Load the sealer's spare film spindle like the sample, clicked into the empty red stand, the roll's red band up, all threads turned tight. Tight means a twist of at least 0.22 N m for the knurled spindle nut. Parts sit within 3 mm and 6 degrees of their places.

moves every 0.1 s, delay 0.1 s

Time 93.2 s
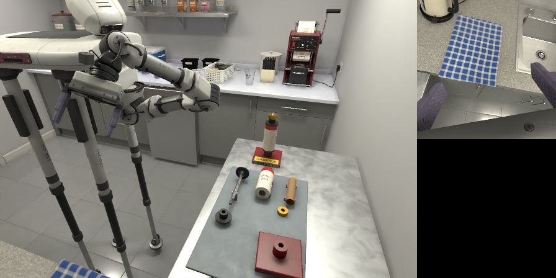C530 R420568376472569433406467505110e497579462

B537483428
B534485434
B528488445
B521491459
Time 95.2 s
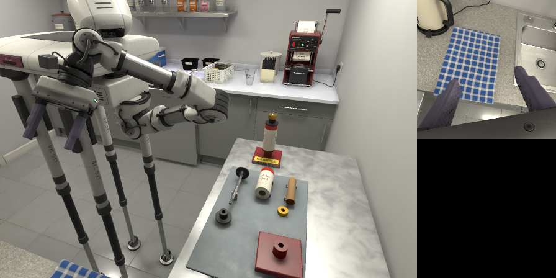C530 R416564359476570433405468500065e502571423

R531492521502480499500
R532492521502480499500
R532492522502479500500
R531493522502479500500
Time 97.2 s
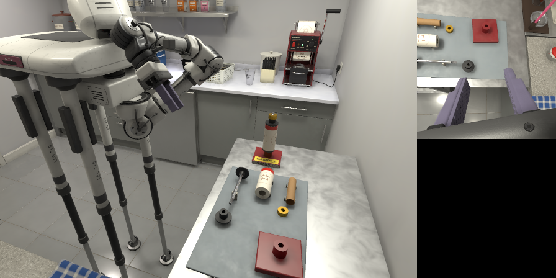C530 R479567404556578472488473404045e498552486

R530538525501480502500
R530541525501480502500
R530543526501479502500
R529544526501480501500
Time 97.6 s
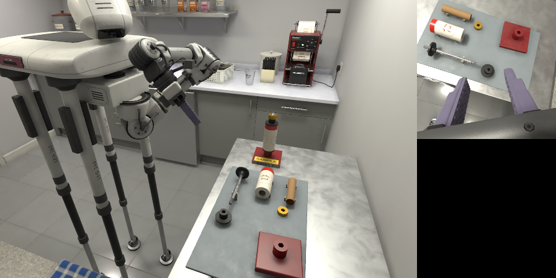C530 R491582414559580489516475404045e496556498

R529545526500480501500e498514518
R529545526500480502500e499515516
R528545526500479502500e499513514
R528544526500480502500e498512512
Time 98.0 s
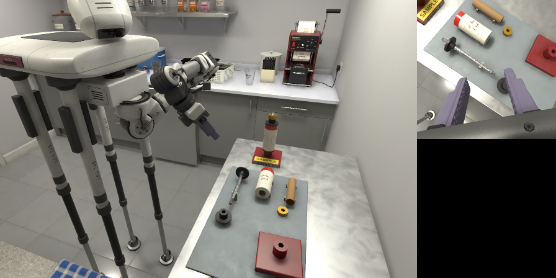C530 R503600424558581506542476413045e495561506

R528544525500480501500e500512511
R528545525500480501500
R528545526500480502500
R527544525500480502500
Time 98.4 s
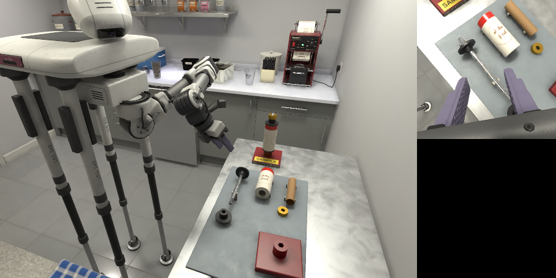C530 R514618434553582522565477428045e495566510

R527544525499480501500
R526543523499480501500
R523539520499481501500
R518534515500484501500
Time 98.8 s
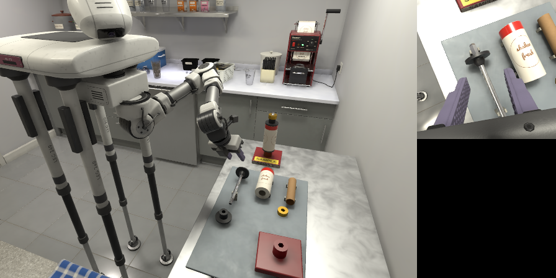C530 R525636444543584534583478449045e497573513

R511526509500487501500
R505518503499490501500
R502509500
R500504499500498500500
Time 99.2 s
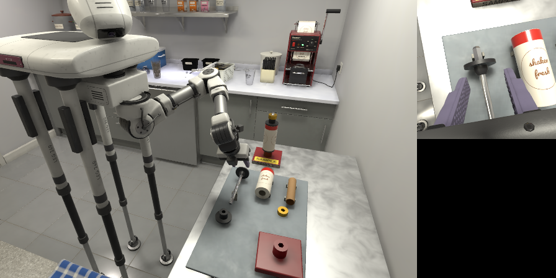C530 R529646447535584541591479464045e500578511

hold
R500500500
hold
R499506501
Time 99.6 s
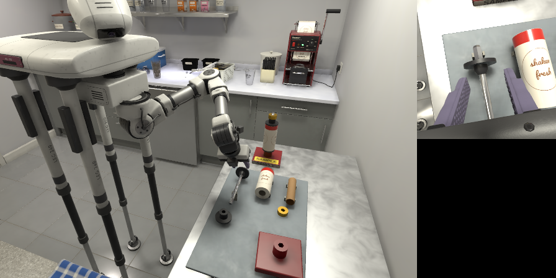C530 R529646447535584541591479465045e501579511

R497518501
R498530501
R502536500
R504535499
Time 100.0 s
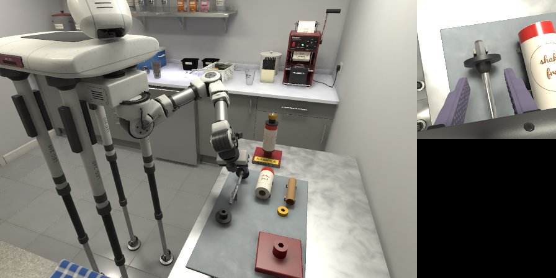C530 R529654447535584541591479465045e502582511

R504528498
R503517498
R501508499
hold
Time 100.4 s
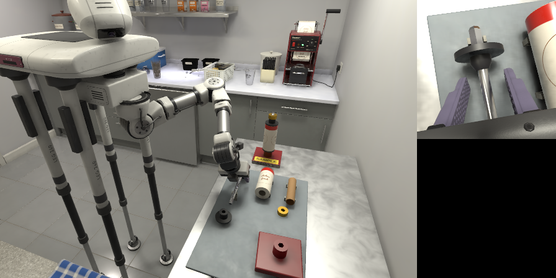C530 R530664446535584541591479465045e505588509

hold
R500499500500500500460
R500499500500500500460
R500500500500500500460
hold
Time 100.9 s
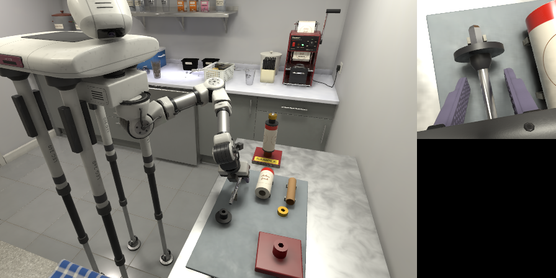C530 R530664446535584541591479465039e505588509

R500500500500500500468
hold
hold
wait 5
R500490500
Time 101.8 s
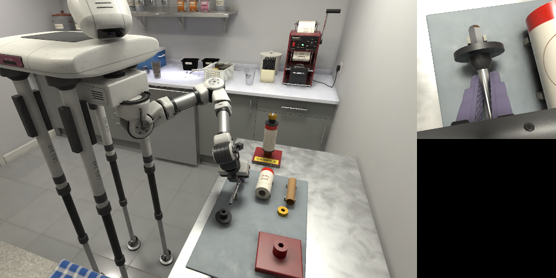C530 R530664446535584541591479465011e505588509

R500479500
R501467498499500500500
R501462494497501501500
R504462483492503503500e494492506
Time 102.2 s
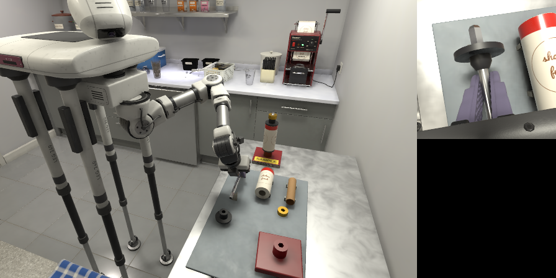C530 R530655446535585540591479465011e503585510

R507468472486504505500
R509480465483505506500
R509488463482506507500
R509494463483507507500
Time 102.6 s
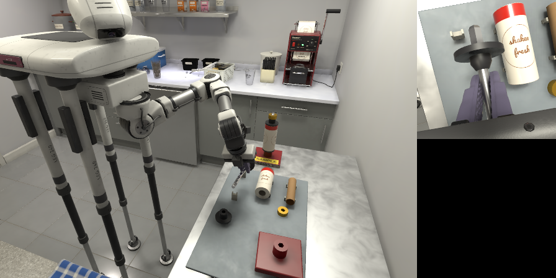C530 R533644435530593522591479463011e502584511

R509494463483507508500
R508495463483507508500
R508495463482506509500
R508494463482506509500
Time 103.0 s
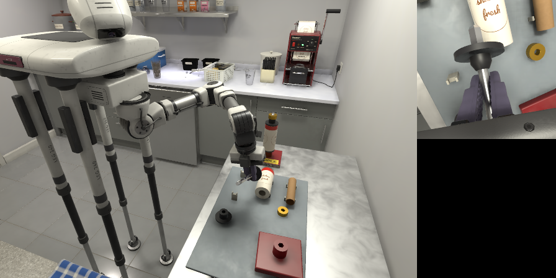C530 R536642420519598497589481459011e505591510

R508494463483506509500
R507493463484507510500
R506493464484507510500
R507493464484506511500
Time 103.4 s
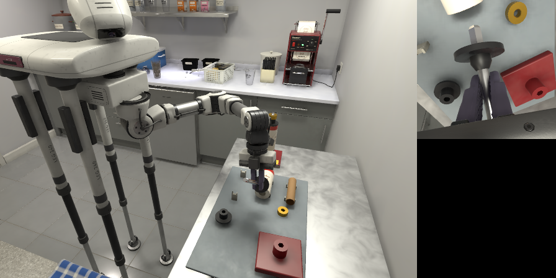C530 R538640405504596474588485455011e508601505

R507493464484506511500
R507492464484506511500
R506492465484506511500
R506492465485506512500
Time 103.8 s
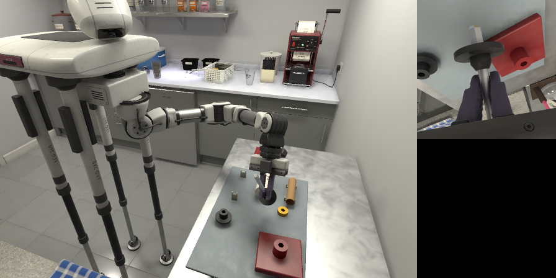C530 R541637390486588454586488451011e512609497

R506492465486506512500
R507491465486506512500
R507491466486506513500
R506492467486506513500
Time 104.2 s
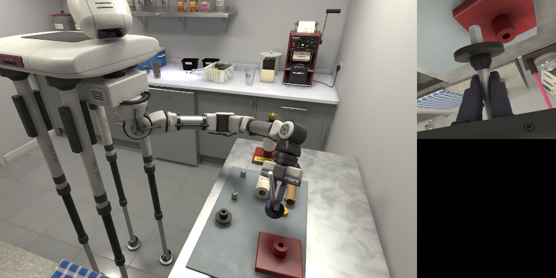C530 R543634376467573441583493445011e515616485

R506493468487506513500
R505498471489505511500
R504504476491504510500
R503511485493503506500
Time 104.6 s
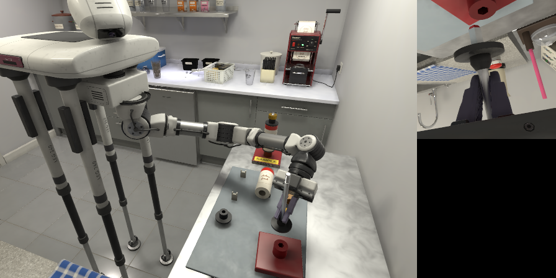C530 R545632364450556434579498439011e517621470

R502514492496502504500
R501511497
R500504499
hold
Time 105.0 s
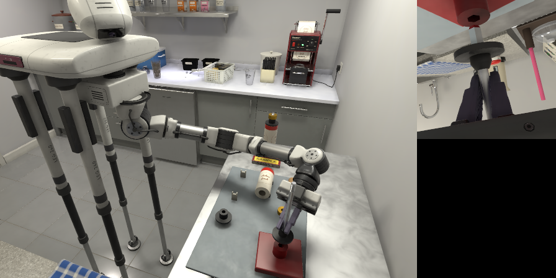C530 R546637360446550432578500437011e516625464

hold
hold
R500500500
R500502499500499500500
R500504499
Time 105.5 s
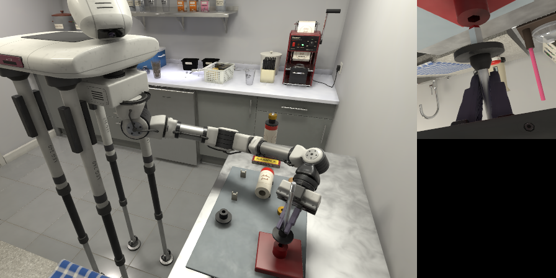C530 R546637361446550432578500438011e516625464

R501505499500499499500
R501506500
R500506500
R500506500
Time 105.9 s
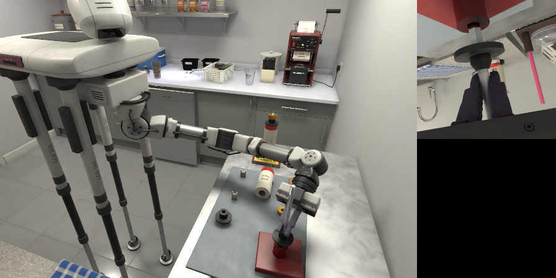C530 R546639360447551432579499438011e516626465

R500505500
R500505500
R500505500
R500505500
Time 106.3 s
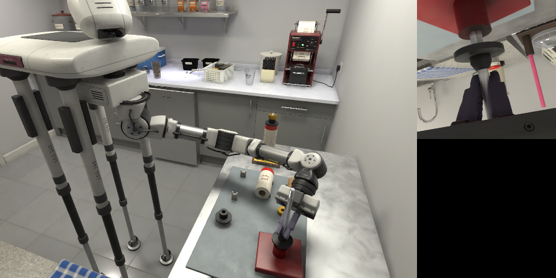C530 R546642360447550432579499438011e516627465

R500505500
R500506501
R500506501
R500506500
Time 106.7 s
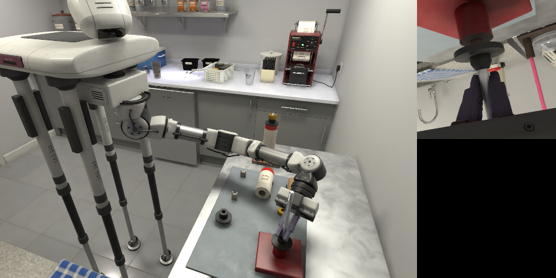C530 R546644360447550432579499438011e515628465

R500505500
R500505500
R500505500
R500506500
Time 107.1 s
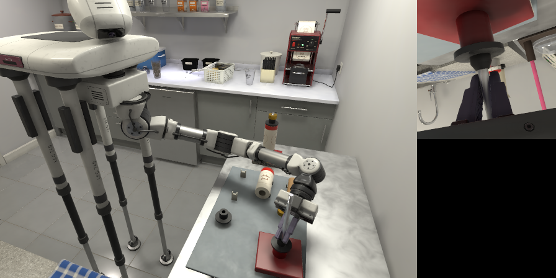C530 R546646360447550432579499438011e515629465

R500506500
R500508500
R500511500
R500513500
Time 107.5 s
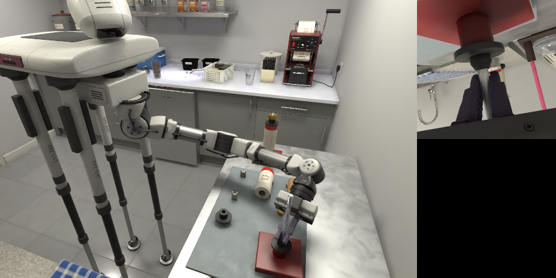C530 R546647360447550431579499438011e515630465

R500515500
R500517500
R500518499
hold
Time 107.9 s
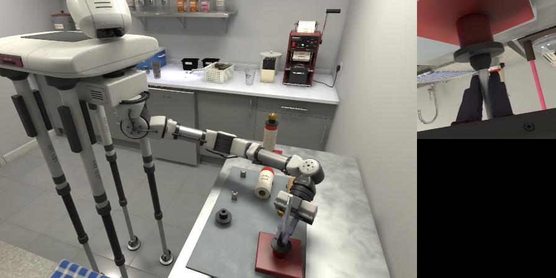C530 R546647360447549431579498439011e515630465

hold
R500514500
R500511501e499506499
R500507501
R500504501
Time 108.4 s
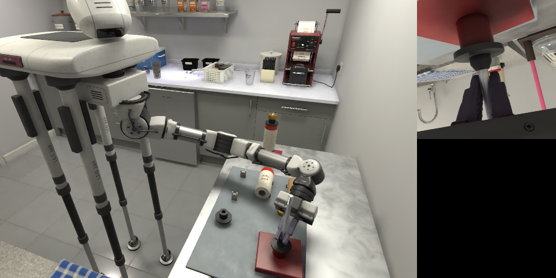C530 R546647360447549431579498439011e514631464

R500500501
R500497501
hold
hold
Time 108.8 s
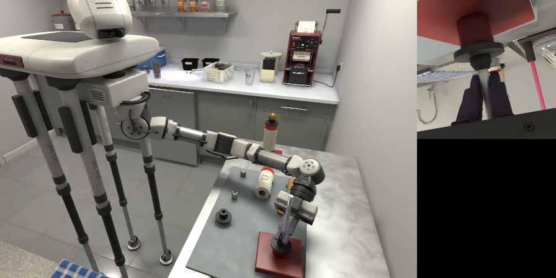C530 R546647360447550431579499439011e514631464

hold
R500499501501501500521
R500500501
hold
R500500500500500499500
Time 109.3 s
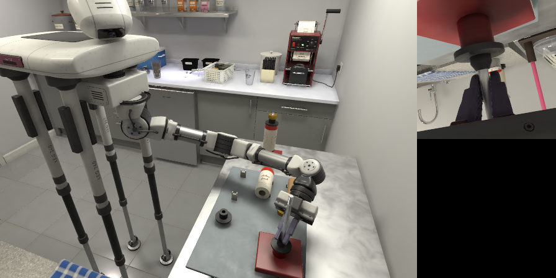C530 R546647360447550432579499438019e515630464

hold
hold
hold
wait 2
R505496507
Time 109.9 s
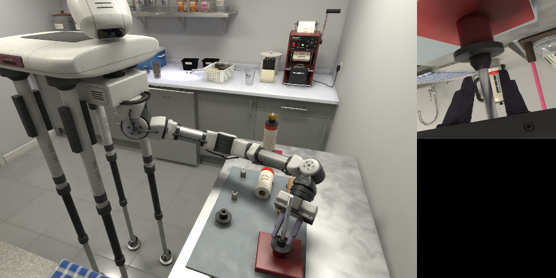C530 R546647360447550432579499438032e515630464

R510490515
R516483524
R516480530501499499500
R513478539503497496500
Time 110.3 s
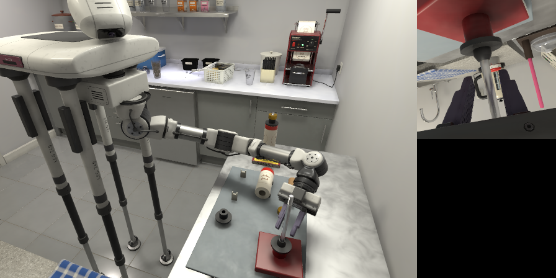C530 R551642367447550432579499438032e515628466

R507477546505495493540
R502477551507494491540
R499478552508493490540
R497481553508493490540
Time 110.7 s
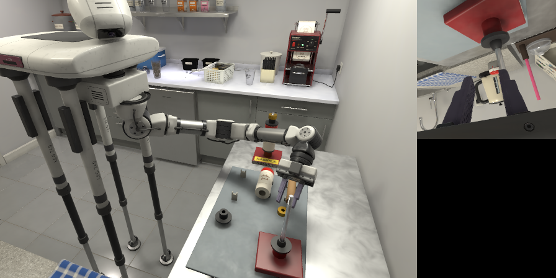C530 R554633385458560432583495444038e515623481

R496485554509492490539
R496490556509492491500
R496496557509492491500e479493544
R497504557509493491500e475499542
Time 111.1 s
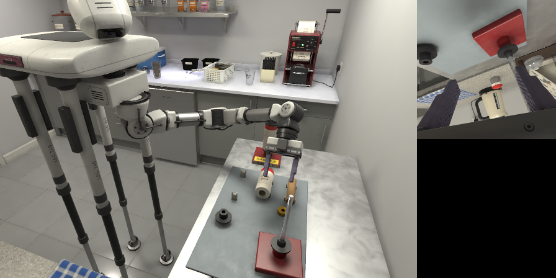C530 R553628407475573436587489453080e509618502

R496511556510493491500e473501540
R496517556510493492500
R496520554510493493500
R497521548509494493500
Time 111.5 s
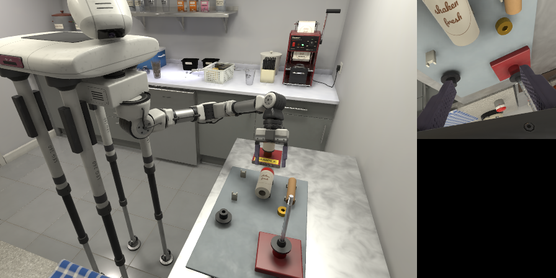C530 R552633429491582444590483460084e498618518

R497521541508495494500
R499522528506496495500
R500520517505496497500
R501514507
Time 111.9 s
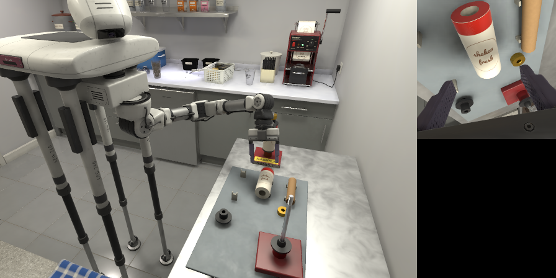C530 R551641444502588452591479465084e488620529

hold
hold
hold
R501509496
R502520493
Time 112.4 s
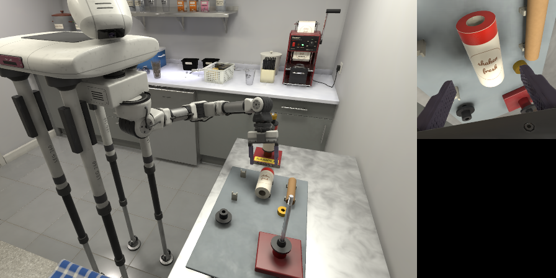C530 R551644445503588454592479466084e487621530

R503530489
R503533487501500499500
R503533487
R503530489e502516492
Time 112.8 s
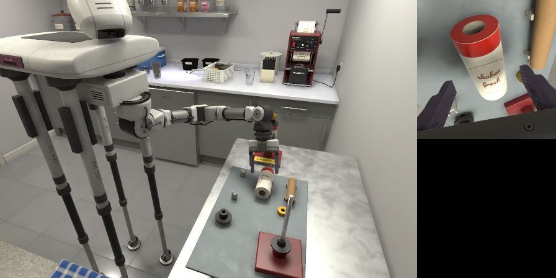C530 R552654441503589454592479466084e487626528

R503523492e501515493
R501517494
R500508497
R500503499
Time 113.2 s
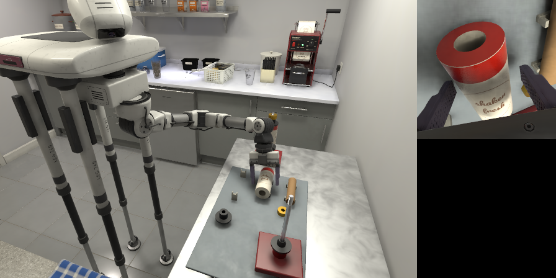C530 R553663438503589454592479466084e488631526

hold
R500500500500500500464
hold
hold
hold
